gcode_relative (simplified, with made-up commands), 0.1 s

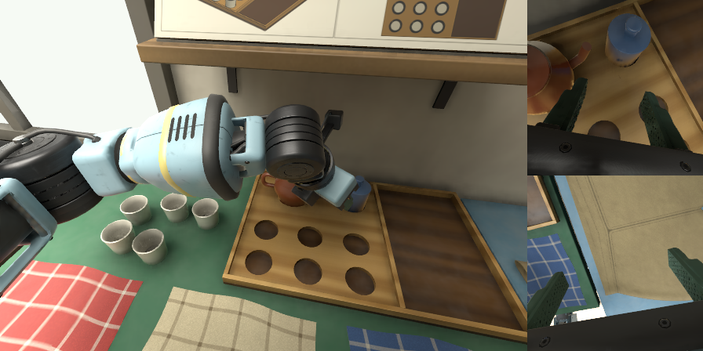R 383 -485 1026, 0 0 -100, 0 -100 0, 110. L 580 -44 881, 48 -36 -80, -60 -80 -1, 60. Base. Head 12 40. Camera 231 17 1205, 75 15 -64, 20 -98 0

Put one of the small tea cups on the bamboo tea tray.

T2 G91 G1 X-10.9 Y16.1 Z-1.5 A0.6 B1.0 C-2.0 S63.6
